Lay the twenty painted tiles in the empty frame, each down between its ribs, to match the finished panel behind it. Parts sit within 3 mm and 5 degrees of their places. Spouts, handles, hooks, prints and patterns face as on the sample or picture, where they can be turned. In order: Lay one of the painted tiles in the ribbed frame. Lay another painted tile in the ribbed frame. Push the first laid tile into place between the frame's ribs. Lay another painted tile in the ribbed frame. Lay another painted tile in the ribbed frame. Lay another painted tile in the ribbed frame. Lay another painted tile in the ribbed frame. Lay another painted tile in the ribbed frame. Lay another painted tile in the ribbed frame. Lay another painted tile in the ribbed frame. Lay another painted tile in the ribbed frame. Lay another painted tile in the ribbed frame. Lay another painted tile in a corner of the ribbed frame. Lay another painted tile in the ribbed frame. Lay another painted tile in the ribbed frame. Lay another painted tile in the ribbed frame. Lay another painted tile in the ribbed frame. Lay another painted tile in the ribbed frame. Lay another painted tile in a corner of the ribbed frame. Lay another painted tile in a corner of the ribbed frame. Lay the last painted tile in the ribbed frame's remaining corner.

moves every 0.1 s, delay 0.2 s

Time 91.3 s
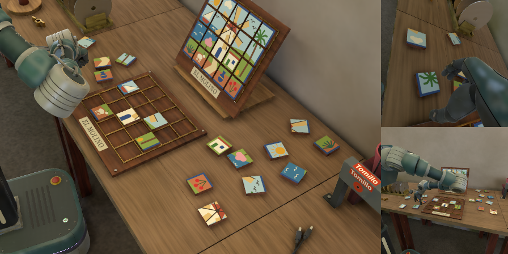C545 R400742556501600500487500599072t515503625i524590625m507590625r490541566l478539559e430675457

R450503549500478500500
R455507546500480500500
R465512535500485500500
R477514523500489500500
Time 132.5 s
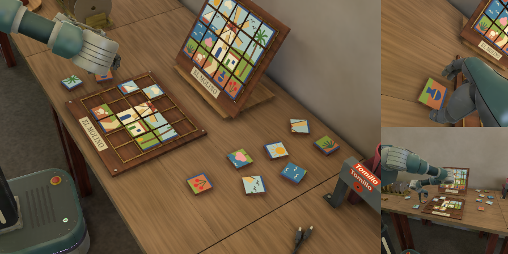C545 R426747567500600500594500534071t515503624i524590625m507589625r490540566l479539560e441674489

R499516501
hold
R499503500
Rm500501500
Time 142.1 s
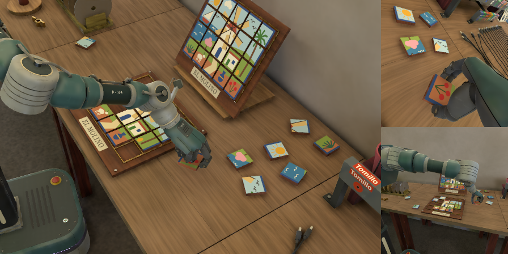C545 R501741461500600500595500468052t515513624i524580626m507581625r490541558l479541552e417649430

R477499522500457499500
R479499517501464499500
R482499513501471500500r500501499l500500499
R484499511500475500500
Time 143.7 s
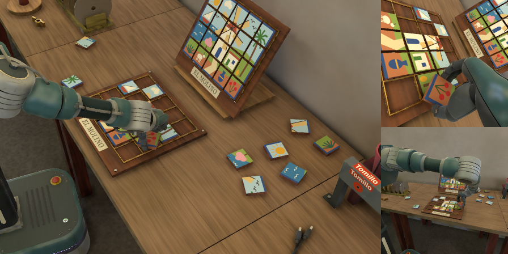C545 R469741477500600504510496599052t515513624i524580625m507581625r490542556l478542551e409646424

R471506497505459501500
R477510497504468502500
R484512498504478502500
R491510499503488502500
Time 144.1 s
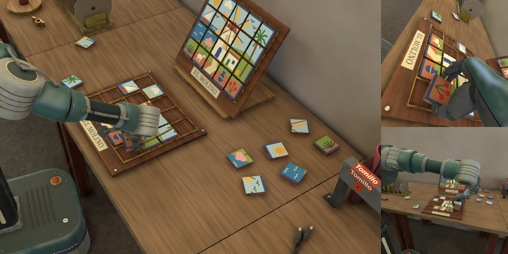C545 R458743476495599511457488590052t515513624i524580625m507581625r490542556l478542551e413650427

hold
hold
R498499500
hold
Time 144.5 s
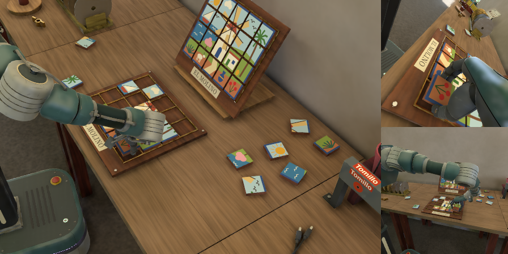C545 R456746476492599513448485584052t515513624i524580625m507581625r490542556l478542551e415653429

hold
R500502499500499500500
R501504498
R500506498
R500507499
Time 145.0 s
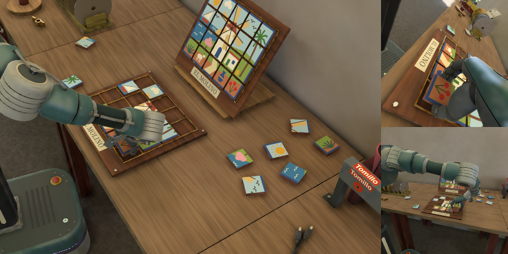C545 R456747475492599513448485584052t515513624i524580625m507581625r490542556l478542551e416654430

R499506500
R499504501
R499502501
hold
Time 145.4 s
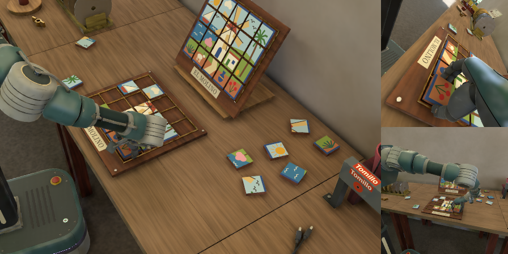C545 R456749475492599513447485584052t515513624i524580625m507581625r490542556l478542551e416655431

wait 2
R498499500t501507500i500497500m499497500
R498500500t500501500i500499500m500499500
Rt500499500i500501500m500501500
Rt500499500i500502500m500502500
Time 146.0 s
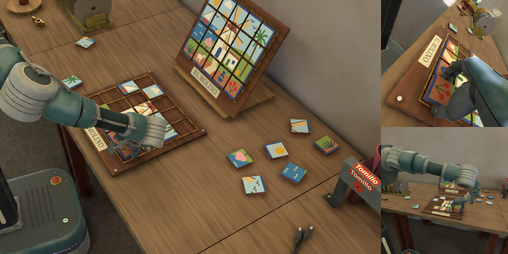C545 R456750475492599513447485584053t515512624i524581625m506581626r490542556l478542551e416655431

Rt500498500i500503500m500503500
R498498501t500497500i500503500m500503500
R498493501t500491500i500507500m500507500r500500503l500499503
R498487502t500493500r500499504
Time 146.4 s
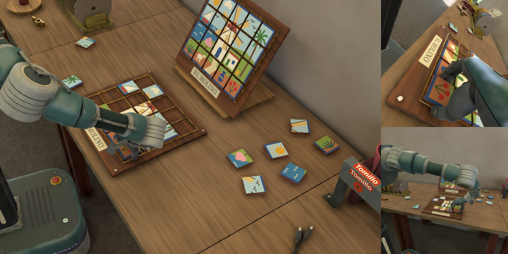C545 R456750475492599513447485584058t515510624i524583625m506583626r490542556l478542551e416655431

R498482510499502499500t500496500r500497504l501498506
R497482522498505499500r500499505
R495485540498509499500l500500503
R493490555498511499500r500501503l500500502
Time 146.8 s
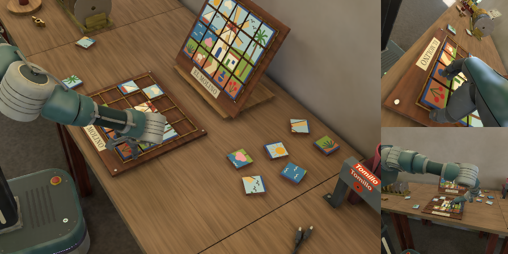C545 R456745477493599512449486585071t515503625i524589625m506590626r490540560l478540555e415652429

R491495564497513499500r500500502l500500502
R489498567497514499500r500500502l501499502e511504510
R486499567497514499500e514504513
R484499566497514499500r500500501e517504516
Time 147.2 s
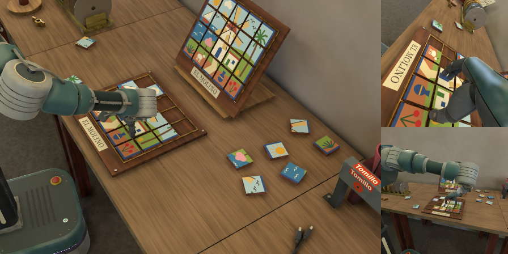C545 R454742499496599509463490592071t515503624i524589625m506590626r490541564l478539559e417653431

R482499566498514499500
R482499565498514499500
R481499562498514500500
R480500559498514500500
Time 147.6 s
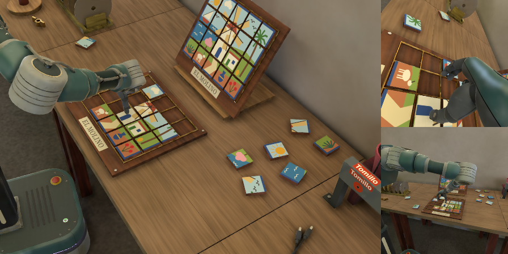C545 R449742525499600506481494598071t515503624i524589625m506590626r490540566l479539560e425655439

R478500557498514500500e518517532
R476500558498514500500e513528534
R474500559498514500500e508538537
R473500561499514499500e505541543
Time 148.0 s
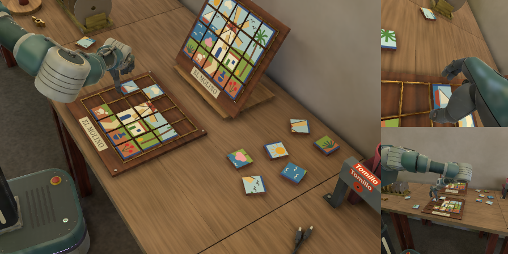C545 R441742549500600504499496600071t515503624i524589625m506590626r490540566l479539560e433662452

R471499561499515499500
R470499561499515500500
R468500559499515500500
R466500558499515500500
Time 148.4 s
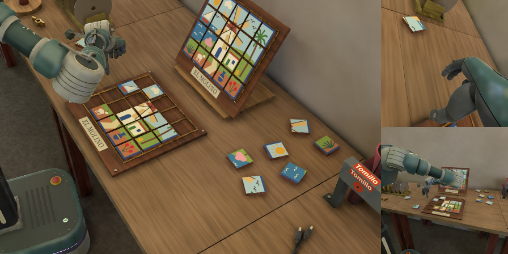C545 R431742573500600501517498598071t515503624i524589625m506590626r490540566l479539560e434678471

R463500557499515500500e486532563
R462500557499514500500
R462502554500513499500
R462505550500513499500
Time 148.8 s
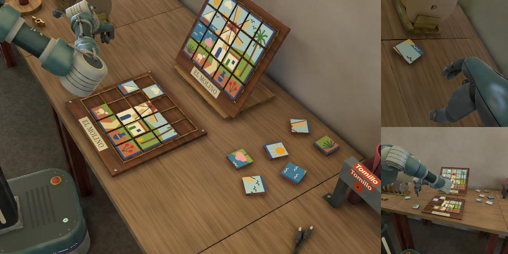C545 R417742596500600500537500593071t515503624i524589625m506590626r490540566l479539560e429692497

R468510540500511500500
R476514528500508500500e478510533
R487513515
R494507506
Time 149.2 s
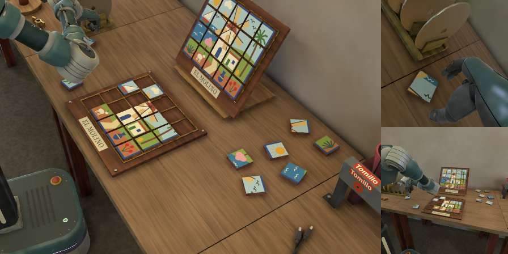C545 R404745615500600500552501586071t515503624i524590625m506590626r490540566l479539560e418699516

hold
hold
hold
R499500500500501500500
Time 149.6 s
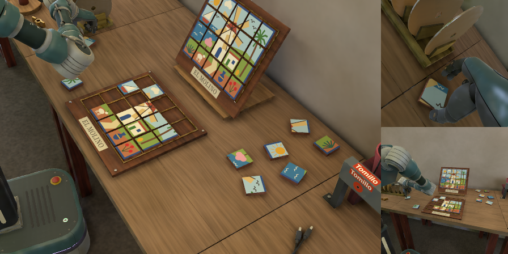C545 R402747618500600500553500585071t515503624i524590625m506590626r490540566l479539560e417699518

R500502500
R500512500500499500500
R500521501
R499522500
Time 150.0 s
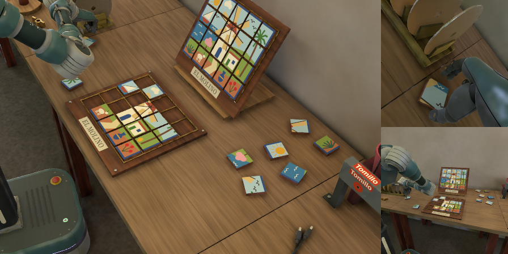C545 R402749618500600500553500585071t515503624i524590625m506590626r490540566l479539560e416700518

R499514501
R499507500
hold
hold
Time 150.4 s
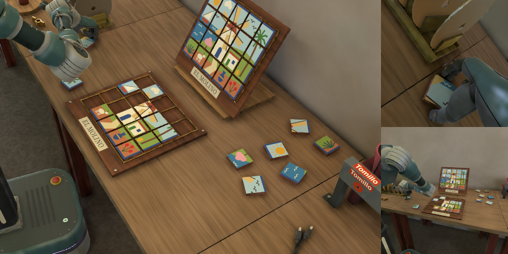C545 R402755618500600500553500585071t515503624i524590625m506589625r490540566l479539560e414701517

R499500500t500503500i500497500m500497500
R499498500t500508500i500491500m500491500
R499497500t500511500i500488500m500488500
Rt500511500i500494500m500494500
Rt500504500
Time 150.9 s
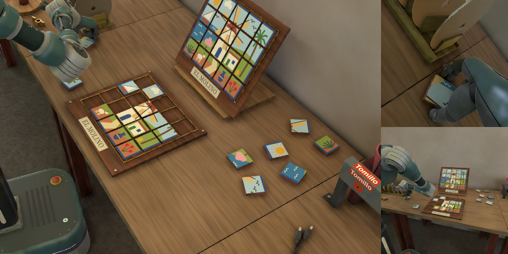C545 R402755618500600500553500585060t515508625i524584625m506584625r490540566l479539560e414701517

R499498500t500508499i499498499m500498499r500500498l500501498
R499490500t501511499i499494500m500494499r500500497l501500497
R500481499500499500500l501500497
R504473493500494500500t501513499i500492500m500492499r500500497l501500497e518488493
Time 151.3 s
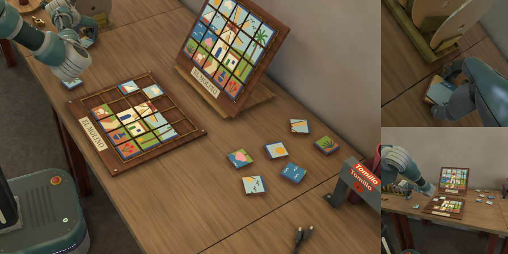C545 R402754618500600500553500585054t515512624i524581625m506581625r490541565l479539558e415701517

R509472485500486500500r500500497e528482483
R517478474500476499500l500500498e538474468
R523486464500467500500i499493499r500500497l500500498
R527493458500462500500
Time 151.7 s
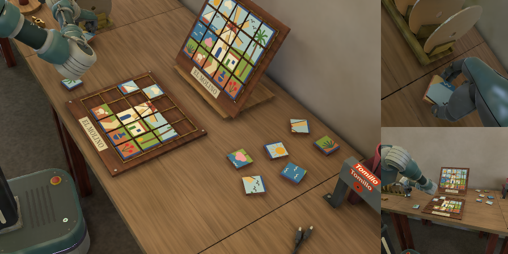C545 R405744614500600500542500591053t515512625i524580626m506580625r490540561l479539555e424695511

R528496457500460500500r500501497l500501498
R526499459500462500500
R525499463500465501500
R523499465500467501500r499501499l500501499e519459482
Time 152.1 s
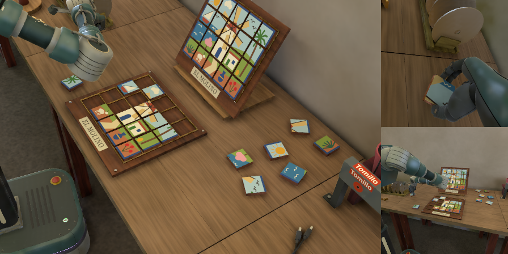C545 R415742598501600500492500600053t515512625i524580626m506580625r490541558l479540553e439678494

R523499466500467501500e512470485
R524500465500467500500
R525500461500464500500r500501499l500501499
R527499458500461500500
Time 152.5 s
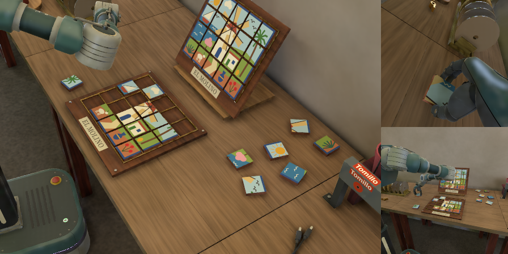C545 R425742583500600500449500586052t515512625i524580626m506580625r490542557l478541552e444666487

R528499457500459501500
R529500457500458500500e502495502
R528500456499458498500e504491505
R528500456499459495500e505488504
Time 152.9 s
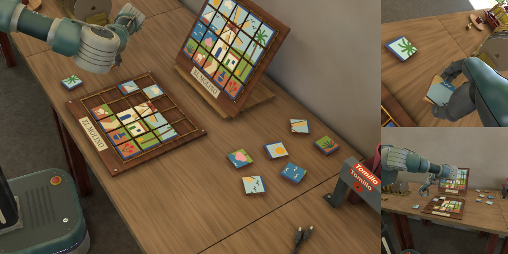C545 R436741566500600500413500549052t515512625i524580626m506580625r490542556l478542551e443666484

R528500455499459494500e505488502
R529501455499459494500e504488499
R528503457499461494500e503489497
R525507461500464493500e501491492
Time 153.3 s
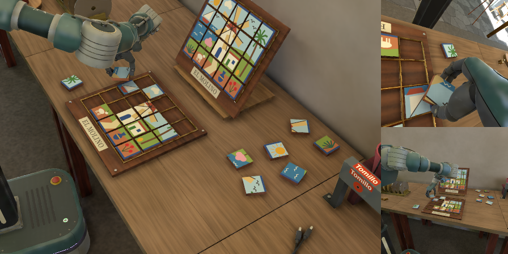C545 R447741549505600502400505494052t515512625i524580626m506580625r490542556l478542551e445661483

R519510469501472493500e500495491
R512512478501481494500e499499492
R506508490501491497500
R502503497500497498500
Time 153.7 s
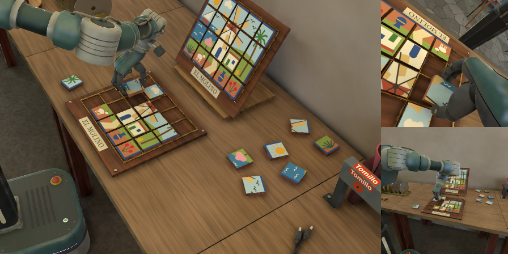C545 R457744535511599507413513452052t515512625i524580626m506580625r490542556l478542551e445658479

hold
hold
R498502499
R497504498
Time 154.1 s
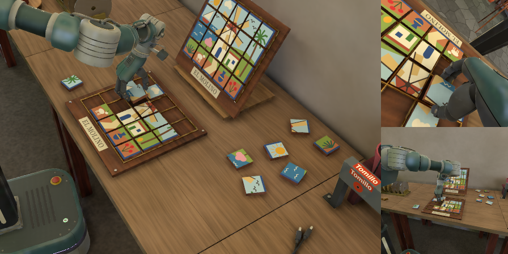C545 R458746533513599508416515448052t515512625i524580626m506580625r490542556l478542551e445658479

R496507498
R497507500
R497506501
R499504501
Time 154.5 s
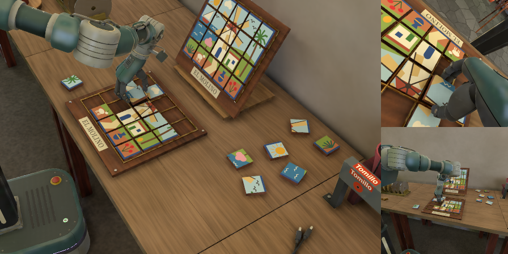C545 R457748532513599508416515448052t515512625i524580626m506580625r490542556l478542551e445660479

R499502500
hold
hold
R498500501t500510499i500495499m500495499
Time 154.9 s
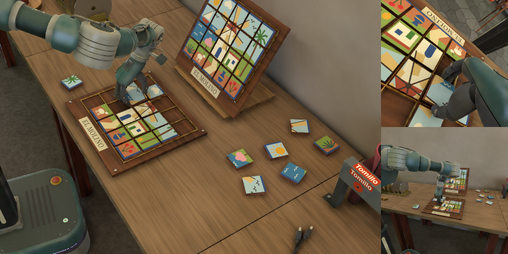C545 R457750532513599508416515448052t515512625i524580626m506580625r490542556l478542551e444660479

Rt500504500i500498500m500498500
R498500502t500499500i500501500m500501500
Rt500499500
Rt500498500i500502500m500502500
Rt500498500i500503500m500503500
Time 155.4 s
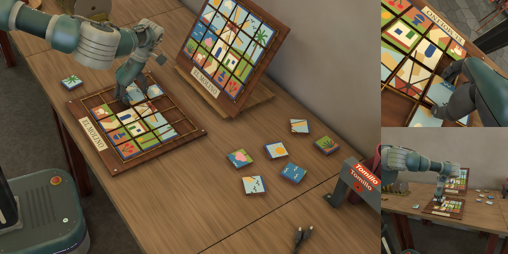C545 R457750533513599508416515448055t515510625i524581625m506581625r490542556l478542551e444661480

R499495500499500502500t500495500i500506500m500506500r500499502l500499501
R499491501498499504500t500494500i500508500m500508500r500497503
R500485502496499506500m500506500r500498506l501498505
R500482502495500507500t500498500l501499503
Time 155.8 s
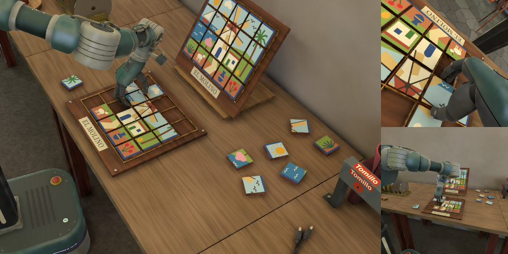C545 R457749532511599507416513448063t515507625i524585626m506586625r490542557l478541551e445660480

R500482501495500507500l501499506
R500487500496500506500r500500502
R499493500r500500502l500499504
R499497501r500500502
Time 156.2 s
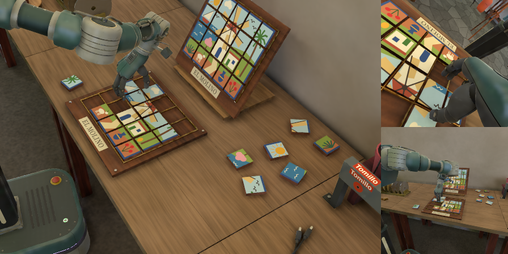C545 R457743533502600501415502447071t515504625i524590626m507590625r490540562l479540557e446659484

Rr500500502
Rr500500502
hold
hold
R499499500e501499500
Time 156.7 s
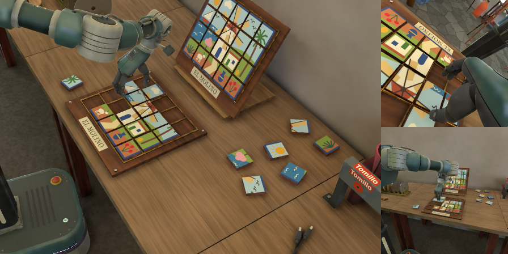C545 R457742533500600500415500447071t515504625i524590626m507590625r490540566l478539560e446659484

Re502501499
R499498500e502504497
Re501508496
Re501509496
Re501510496
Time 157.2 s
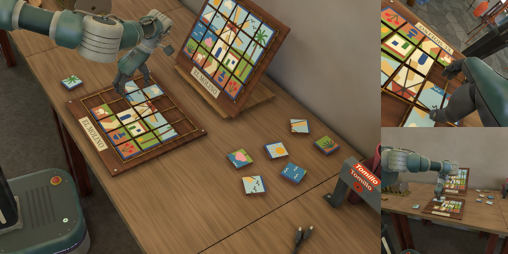C545 R457741533500600500415500447071t515504625i524590626m507590625r490540566l478539560e446660483

Re501511496
R498499500e501510496
Re501510496
Re501510497
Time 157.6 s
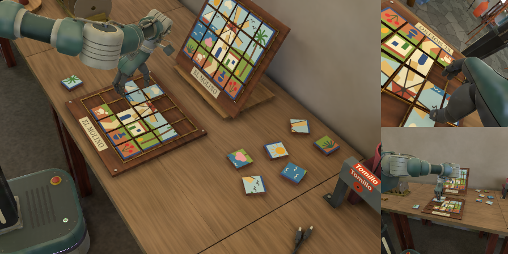C545 R457741533500600500415500447071t515504625i524590626m507590625r490540566l478539560e447664481

Re501510497
Re501510497
R499500500e501511497
Re501509499
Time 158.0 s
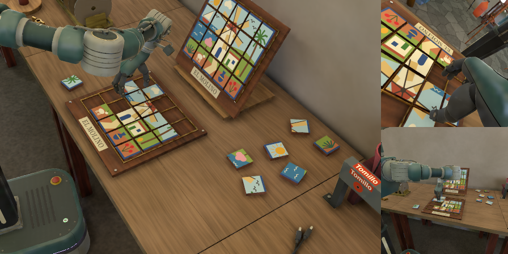C545 R457741533500600500415500447071t515504625i524590626m507590625r490540566l478539560e447668479

R499500501
hold
hold
hold
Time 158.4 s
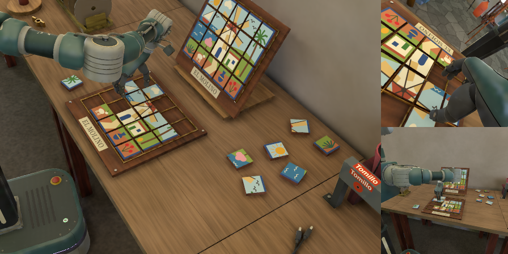C545 R457741533500600500415500447071t515504625i524590626m507590625r490540566l478539560e447670479

hold
hold
B500498502
B499494506
B497488513
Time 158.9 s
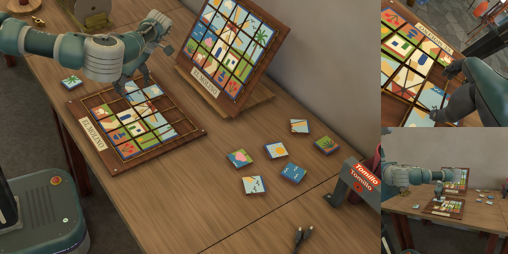C545 R457742533500600500415500447071t515504625i524590626m507590625r490540566l478539560e447670479

B496482521
B495475528
B494469534
B493464539
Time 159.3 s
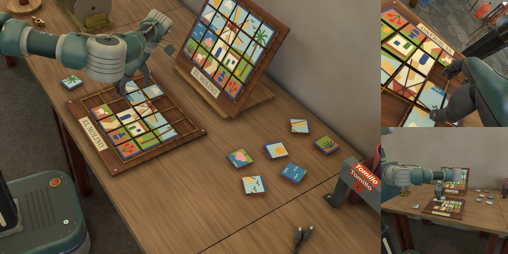C545 R458742533500600500417500444071t515504625i524590626m507590625r490540566l478539560e451670478

B492459545
B492455550
B491451554
B491448558
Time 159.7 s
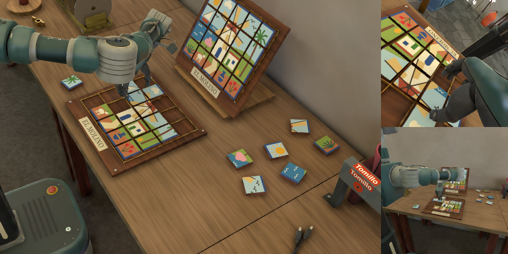C545 R460742531500600500424500435071t515504625i524590626m507590625r490540566l478539560e459670477

B490445561
B490442564
B490441565
B490440566
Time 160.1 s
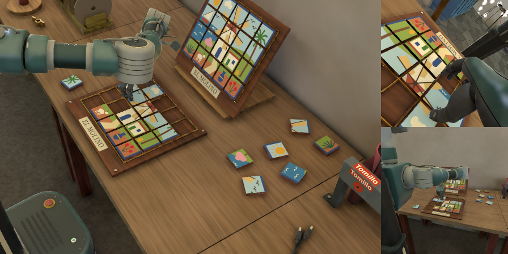C545 R462742531500600500436500423071t515504625i524590626m507590625r490540566l478539560e471670477

B490440566
B490440566
B490442564
B490444562
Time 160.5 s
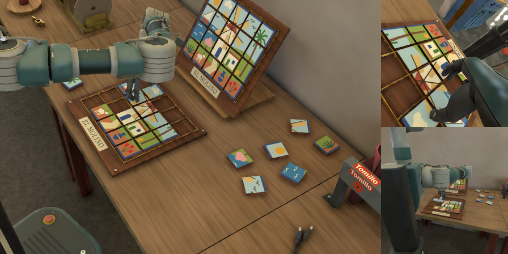C545 R466742530500600500451500413071t515504625i524590626m507590625r490540566l478539560e484670479

B491447559
B491450556
B492454551
B492458546
